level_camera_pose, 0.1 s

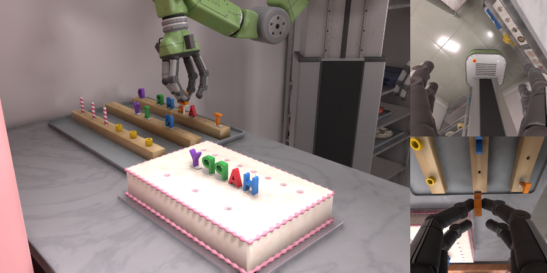R -45 273 985, 16 97 -19, 75 1 66, 5, tips 18 -11 147, 18 10 147, -18 19 147, -18 -19 147. L 503 255 909, 0 100 0, -100 0 4, 126, tips 18 74 147, 18 -74 147, -18 -74 147, -18 74 147. Base. Camera 414, 0 36 93, 100 1 0
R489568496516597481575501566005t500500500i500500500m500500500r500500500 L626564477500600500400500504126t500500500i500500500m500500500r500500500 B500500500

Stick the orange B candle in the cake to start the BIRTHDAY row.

R495564485517597481575500566000t500508496i500488495
